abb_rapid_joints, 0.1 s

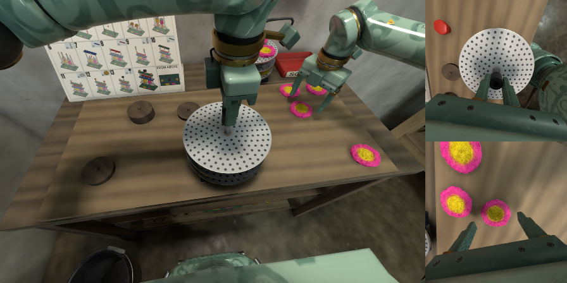R joints 105 56 -92 89 -124 106 58, 573 -356 61, 0 0 -100, -86 -51 0, 89. L joints 119 1 -86 93 142 -115 41, 436 -70 179, 0 0 -100, -100 -1 0, 26. Torso joints 190. Base. Head -7 56. Camera 206 -9 429, 55 -7 -83, -12 -99 0
T_ROB_R: MoveAbsJ [104.8,56.2,-91.9,88.5,-124.0,105.9,58.2], vmax, fine, tool0;
T_ROB_R: g_MoveTo 89.3;
T_ROB_L: MoveAbsJ [119.2,1.0,-85.8,92.6,141.8,-114.8,41.2], vmax, fine, tool0;
T_ROB_L: g_MoveTo 25.7;
Set_torso [189.9];
Set_base [0.0,0.0,0.0];
Set_head [-6.9,56.2];

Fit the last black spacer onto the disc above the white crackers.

T_ROB_L: MoveAbsJ [118.9,1.0,-86.0,92.8,141.4,-114.6,41.2], vmax, fine, tool0;
T_ROB_L: g_MoveTo 0.3;
Set_base [-0.1,0.0,0.0];
